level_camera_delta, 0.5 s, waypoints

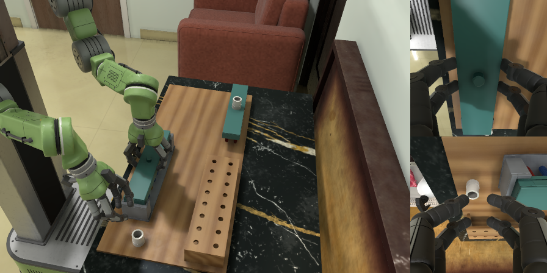R -183 762 536, 42 90 -8, 18 0 98, 23, tips 18 -20 146, 18 19 147, -18 19 147, -18 -19 147. L -136 792 730, 0 100 0, 98 -1 -18, 52, tips 18 34 146, 18 -34 146, -18 -34 146, -18 34 146. Base. Camera 1597, 2 69 73, 100 -4 0

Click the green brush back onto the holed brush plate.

R500500501500500500501t500500500i500500500m500500500r500500500 L500513501500500500485t500478493i500532490m500532490r500468489 B500500500
